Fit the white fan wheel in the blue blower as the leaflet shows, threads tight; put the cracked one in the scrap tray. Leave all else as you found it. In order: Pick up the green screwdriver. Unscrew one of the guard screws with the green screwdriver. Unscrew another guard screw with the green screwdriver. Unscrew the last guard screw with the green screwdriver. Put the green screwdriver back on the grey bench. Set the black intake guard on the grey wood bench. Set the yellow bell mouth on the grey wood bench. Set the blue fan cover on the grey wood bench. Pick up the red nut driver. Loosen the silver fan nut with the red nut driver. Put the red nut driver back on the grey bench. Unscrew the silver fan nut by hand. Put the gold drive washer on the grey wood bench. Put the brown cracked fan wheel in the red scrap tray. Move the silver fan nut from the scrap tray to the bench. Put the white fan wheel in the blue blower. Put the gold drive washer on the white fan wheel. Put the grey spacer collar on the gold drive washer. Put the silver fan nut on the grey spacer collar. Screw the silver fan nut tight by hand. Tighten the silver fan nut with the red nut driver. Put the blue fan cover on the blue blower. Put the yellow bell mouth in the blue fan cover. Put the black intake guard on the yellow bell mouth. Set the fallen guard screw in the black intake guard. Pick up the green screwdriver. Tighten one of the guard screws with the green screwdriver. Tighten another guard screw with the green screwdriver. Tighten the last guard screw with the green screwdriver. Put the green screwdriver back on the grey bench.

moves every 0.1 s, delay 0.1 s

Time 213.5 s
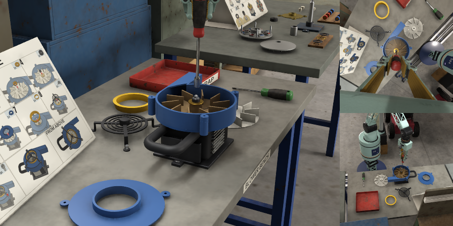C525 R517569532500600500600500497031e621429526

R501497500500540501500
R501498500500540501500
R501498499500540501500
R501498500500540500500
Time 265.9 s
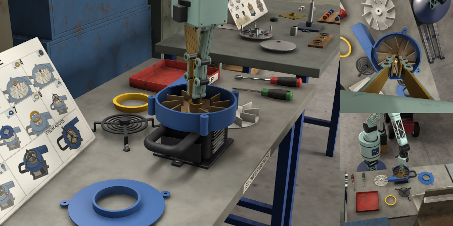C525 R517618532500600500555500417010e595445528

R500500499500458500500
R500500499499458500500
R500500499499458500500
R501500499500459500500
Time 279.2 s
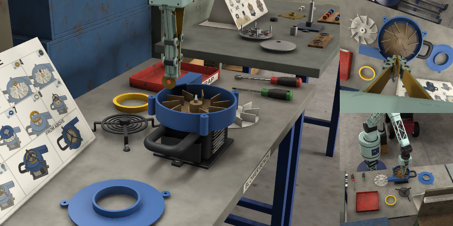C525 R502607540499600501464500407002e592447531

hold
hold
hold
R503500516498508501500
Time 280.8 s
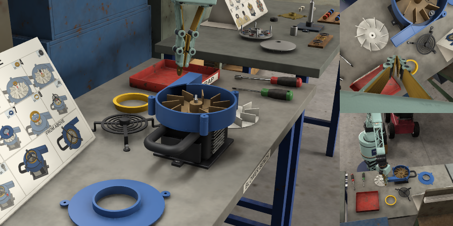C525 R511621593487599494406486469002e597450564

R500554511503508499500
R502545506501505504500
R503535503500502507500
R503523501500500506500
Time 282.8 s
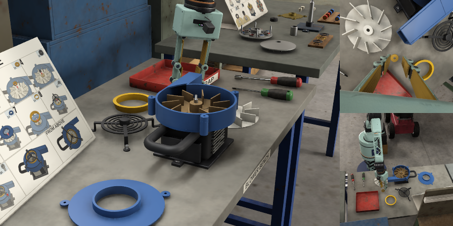C525 R514641598487599497404486475044e586462572

R498443500503493492500
R499444493502493492500
R500458476502492493500
R501473458502490495500
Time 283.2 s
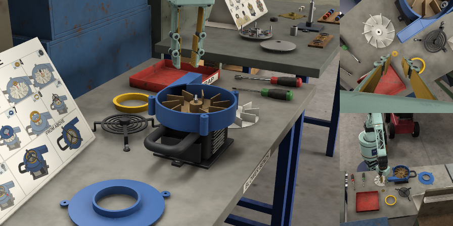C525 R514618596496600499406496466044e594452565

R503487446501490497500
R504494442500491498500
R504499441499492499500
R504499441499491499500
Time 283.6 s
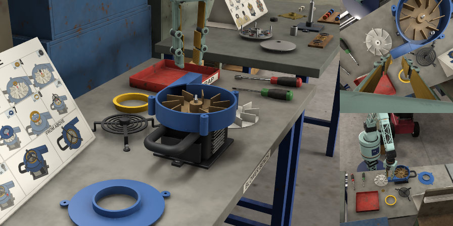C525 R514613574500600501411500453044e596447551

R504499441498491499500
R504498441498491499500
R504499441498491500500
R505499443498492500500
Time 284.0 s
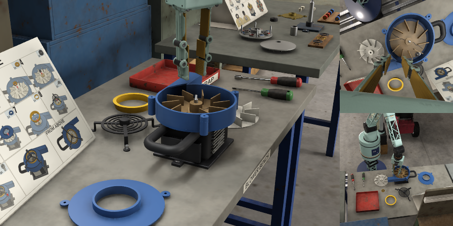C525 R516612550500600502418501442044e597444538

R504499453498493500500
R502500465498495499500
R501500481
hold
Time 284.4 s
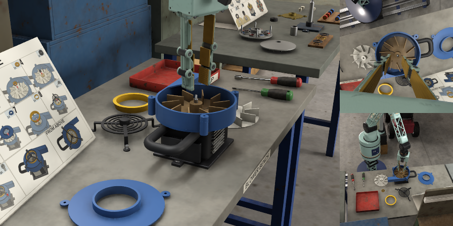C525 R517612533500600502424501435044e598442527

R500500500498500500500
hold
hold
hold
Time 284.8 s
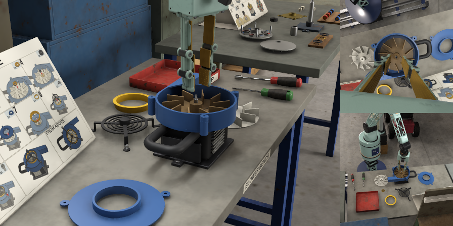C525 R517612532500600501424500435044e598442527

hold
hold
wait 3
R500511500
R500522499
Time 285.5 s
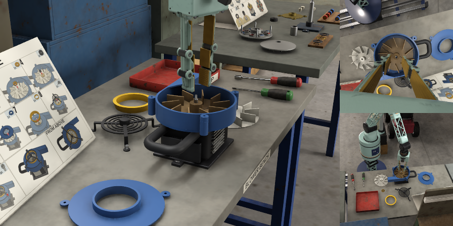C525 R517612532500600500424500435044e598442527

R499530500
R500527500
R500521500
R500514500
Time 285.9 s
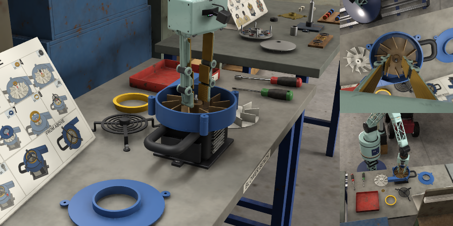C525 R517623532501600500424501435044e592447528

R501507500
hold
hold
R500499500500500500479
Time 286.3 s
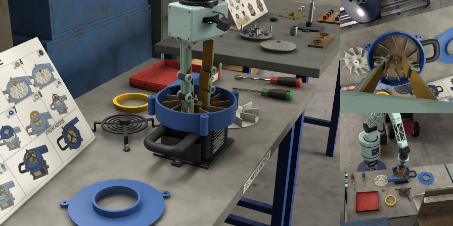C525 R517626532500600500424500435044e589449528

hold
hold
hold
hold
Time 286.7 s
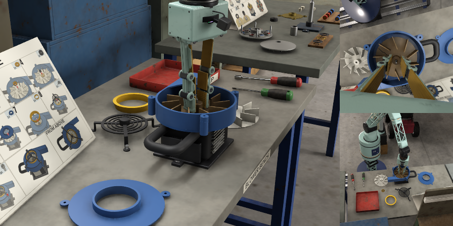C525 R517626532500600500424500435031e589449528

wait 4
R500499500
R499498500
R499496500
R500494500
R500491500
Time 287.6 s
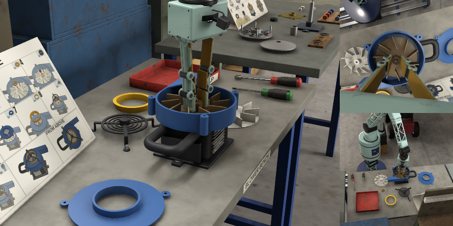C525 R517625532501600500424501435031e590448528

R500488500
R500485500
R500482500
R500481500
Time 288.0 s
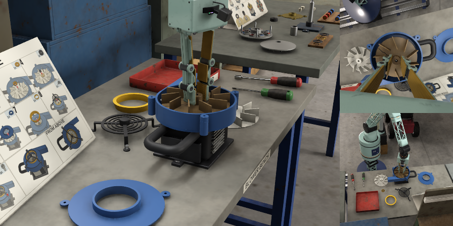C525 R517620532500600500424500435031e593446528

R500481500
R500484500
R500486500
R500490500
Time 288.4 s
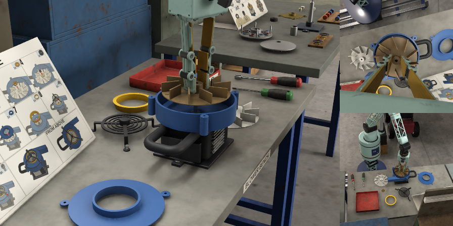C525 R517613532500600500424500435031e597443527

R500492500
hold
hold
hold
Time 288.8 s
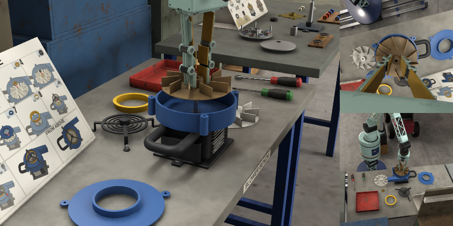C525 R517610532500600500424500435031e599441527

hold
R499498505500502503500
R499496511501505506500
R499495517501509507500
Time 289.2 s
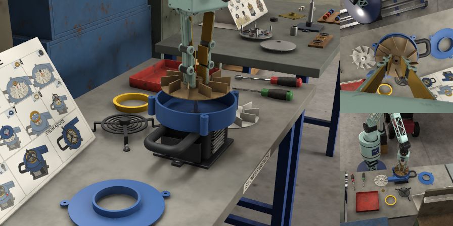C525 R516610533498600501423499437031e600441527

R498496521501512507500
R496498526501515505500
R497499530501519502500
R496500532501522500500
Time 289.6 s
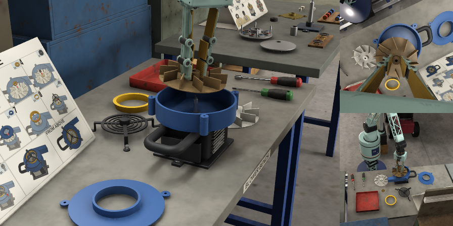C525 R516609543490599502412492453031e604438531

R496500534501523500500
R496500535502524500500
R496500536502524500500
R496499535502524500500
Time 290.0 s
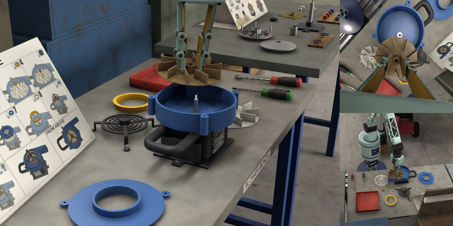C525 R514609557492600505401493485031e603440537

R496500535501524500500
R496500535501524500500
R496501535501523500500
R496500535502524500500
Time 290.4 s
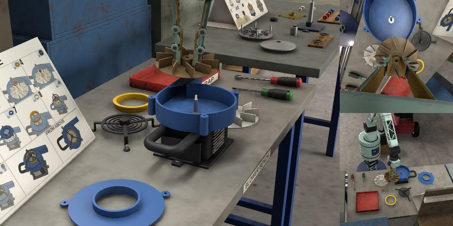C525 R513609572495600507402494520031e600443544

R496499535502524500500
R496500535502524500500
R496501535501523500500
R496500535501523500500
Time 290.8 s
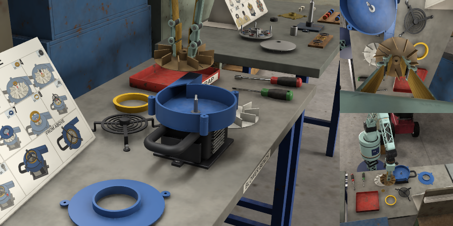C525 R512609586499600509415494552031e597446551

R496500535501524500500
R496501535502524500500
R496503536502524500500
R496506537502524500500
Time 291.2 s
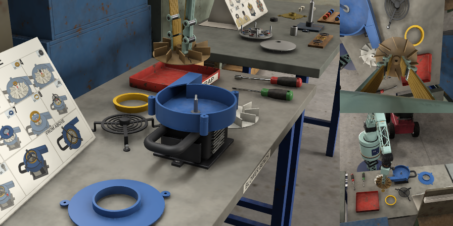C525 R510609601502600509438494578031e594450559

R495511538501523501500
R495515539501523501500
R495519541501524501500
R496523541502524500500
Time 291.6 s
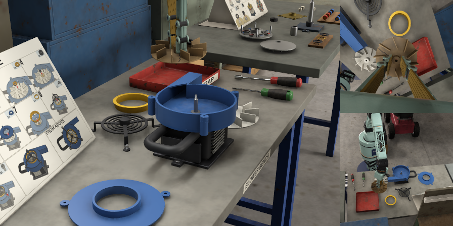C525 R508614617505600508468494595031e589457569

R496525541502523500500
R495526541502522501500
R495525542501522501500
R495525541502523501500
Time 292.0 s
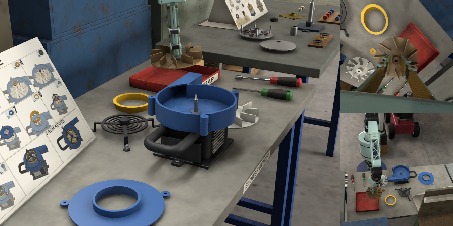C525 R507625634509599505502494600031e583469581

R495526541502523501500
R496524537502520501500
R496520534502518501500
R497516526501514501500
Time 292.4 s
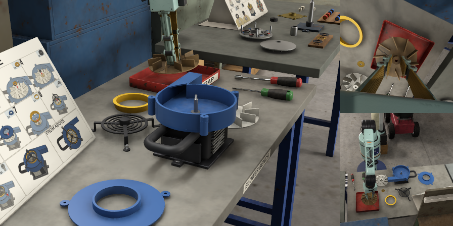C525 R506635650511599503533494594031e578482594

R498511518501510501500
R499506509
hold
R500499500501500500500
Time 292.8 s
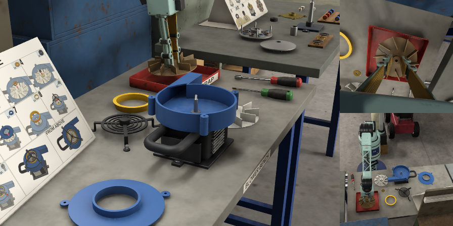C525 R505639657510599502544494589031e577489600

hold
hold
hold
R502505498500500502500
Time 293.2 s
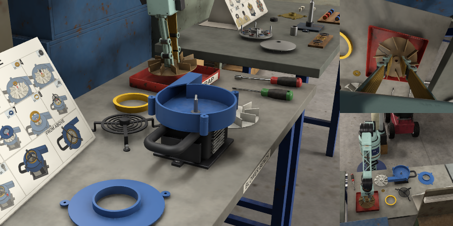C525 R505639657510599502544493589031e577488600

R504510496499500505500
R506513496498500507500
R507513496498500507500
R506515497498500505500
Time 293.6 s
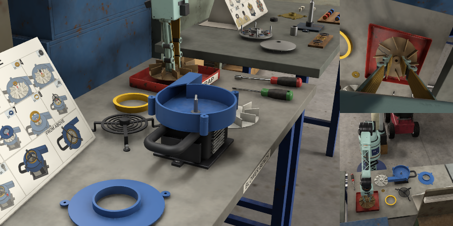C525 R506643655504600501545497589031e579487600

R503516498
R501515499
R500511500500500501500
R501503500499500503500
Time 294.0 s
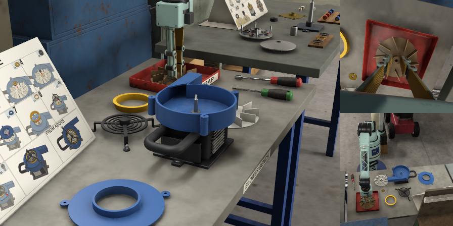C525 R508650655501600500545500590031e580487602

R502497500498500506500
R503493500497500509500
R504491501496500511500
R505490502496500513500
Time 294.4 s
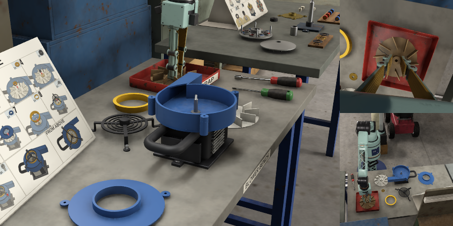C525 R508649655491600498544506589031e583485604

R506489502495500514500
R507489503495500515500
R508490503494500514500
R507491503495500513500
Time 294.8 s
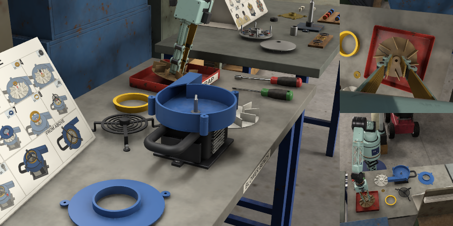C525 R511645655472596493542518589031e592478607

R507492502495500512500
R506494502496500511500
R506494503496500511500
R506494502496499510500
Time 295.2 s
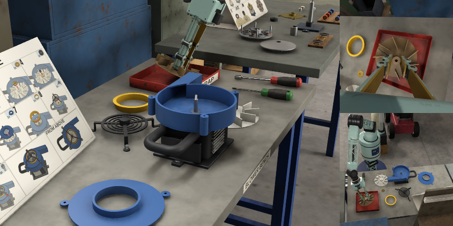C525 R513642656457590489538529588031e600474612

R506495502496499510500
R506495501496500509500
R505496502497500508500
R504496502498500506500
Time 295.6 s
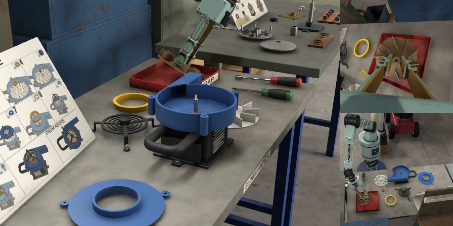C525 R516640657446583485534538586031e606474617

R503498501498500505500
hold
hold
R500500500500499500500
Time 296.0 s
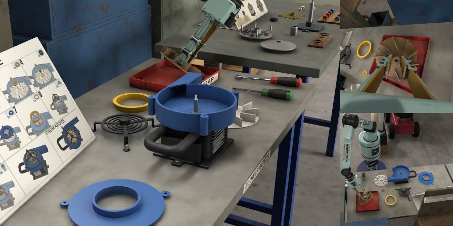C525 R517639657441579484532541585031e609475620

hold
hold
hold
R499500499
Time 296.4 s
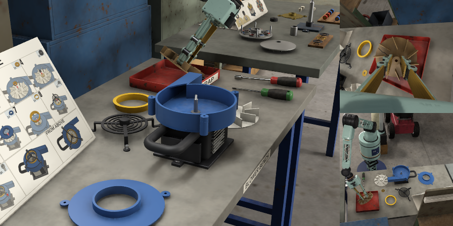C525 R517639657441579483531541586031e609475620

R497500498
R495500498
R493500497500500499500
R490501496501500496500
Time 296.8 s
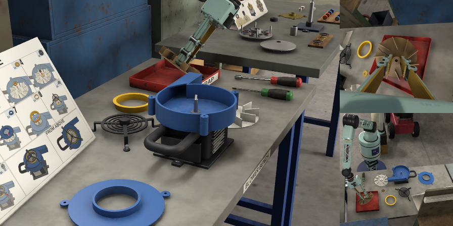C525 R515639657441579483531541586031e608475620

R488502495502500493500
R486504494504501489500
R485505494505501487500
R486506495506500485500
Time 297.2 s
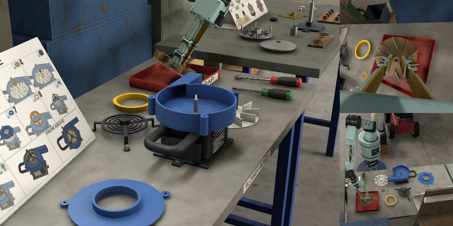C525 R510641655450586485535536587031e603475616

R487506496506500485500
R487507496506500485500
R487509496506501485500
R489510497506501484500
